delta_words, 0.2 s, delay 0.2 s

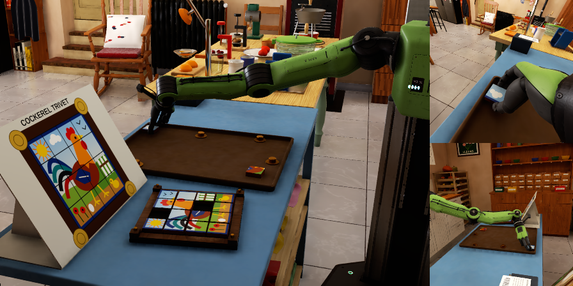R -207 581 1606, -37 92 11, 20 -4 98, 40, tips 15 18 124, 24 75 126, 7 73 125, -10 40 62. Base. Camera 605, 0 37 93, 100 -1 0

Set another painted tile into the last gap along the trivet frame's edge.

R right 10 up 1 near 5 cw 4 close 15t501511499i499493499m500495499r500501496
